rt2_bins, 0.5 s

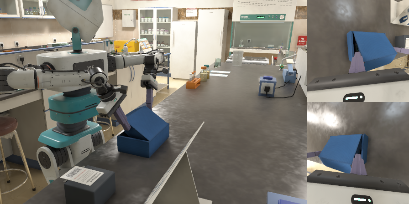R 458 -117 124, 12 47 -88, 4 -88 -47, 0. L 421 109 124, 24 -42 -88, 21 -86 46, 0. Base. Camera 1097 -916 544, -51 81 -29, 84 54 0

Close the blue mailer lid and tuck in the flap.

0 126 103 131 128 130 128 255 127 157 126 125 134 125 254 128 128 128
